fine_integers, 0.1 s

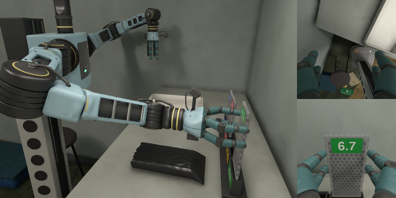R 572 -478 176, 93 -37 -1, -37 -93 1, 81, tips 19 -48 131, 19 50 131, -19 49 131, -19 -49 131. L 443 299 245, 0 0 -100, 0 -100 0, 112, tips 19 66 131, 19 -66 131, -19 -66 131, -19 66 131. Base. Camera 312 -908 412, 8 94 -34, 100 -9 0
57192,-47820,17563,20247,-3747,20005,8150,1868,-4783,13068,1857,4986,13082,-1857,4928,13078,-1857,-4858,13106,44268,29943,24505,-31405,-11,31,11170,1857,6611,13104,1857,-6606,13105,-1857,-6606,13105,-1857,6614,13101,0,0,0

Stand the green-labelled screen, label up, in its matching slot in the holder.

57195,-47796,15088,20263,-3756,19985,6656,1863,-4081,13091,1857,3987,13168,-1857,3848,13153,-1857,-3987,13174,44274,29953,24498,-31410,-19,21,11170,1857,6611,13104,1857,-6606,13105,-1857,-6606,13105,-1857,6614,13101,0,5,5
